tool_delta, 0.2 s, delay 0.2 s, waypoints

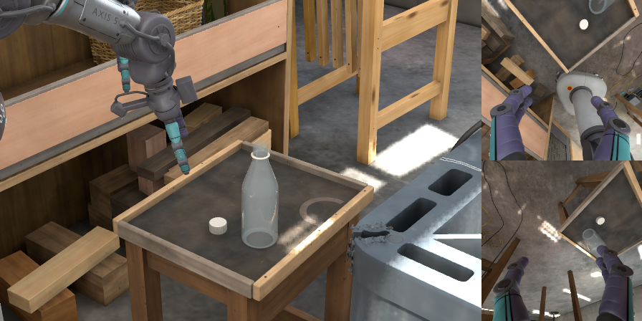R -82 519 947, 23 97 9, -16 -5 99, 77, tips 0 -44 96, 8 44 97, -8 44 97. L -184 510 1172, 0 100 0, 14 0 -99, 67, tips 0 39 96, 8 -38 97, -8 -38 97. Camera 1261, 0 49 87, 100 0 0

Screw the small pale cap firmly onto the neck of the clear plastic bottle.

R507518541491470488479t500516502i500487502m500487502 L537520505500501495482t500490500i500511500m500511500
